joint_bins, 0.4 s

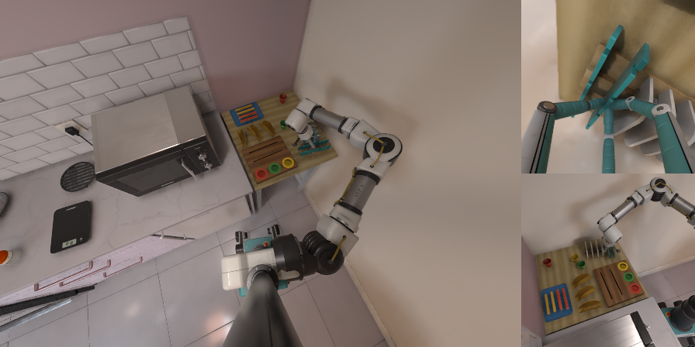R joints 118 46 -126 87 -101 90 -148, 595 -412 934, 6 -54 -84, 99 10 0, 2, tips 0 -11 199, 5 4 199, -4 4 199. Torso joints 314. Base. Camera 91 -18 1814, 38 -6 -92, -16 -99 0

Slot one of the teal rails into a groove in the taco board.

138 111 140 127 140 146 128 48 128 137 124 117 122 121 140 121 121 128 128 128 128
